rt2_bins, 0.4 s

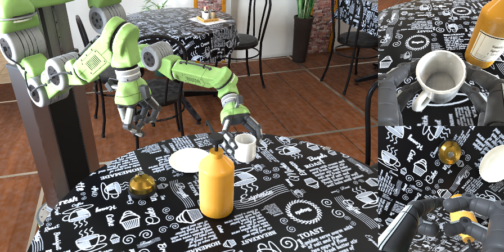R 632 -258 998, 13 -1 -99, 0 100 -1, 0, tips 0 0 147, 18 12 108, -18 11 108, -18 -11 109. L 806 9 864, 62 -57 -53, -68 -74 0, 55, tips 18 36 146, 18 -36 146, -18 -37 146, -18 36 146. Camera 1220 -873 1491, -50 71 -50, 83 56 -4

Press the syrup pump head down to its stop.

0 185 153 154 128 95 128 255 128 128 128 128 128 128 128 128 128 128 128 128 79 81 151 128 128 112 172 128 128 128 128 128 128 128 128 128 128 128 128
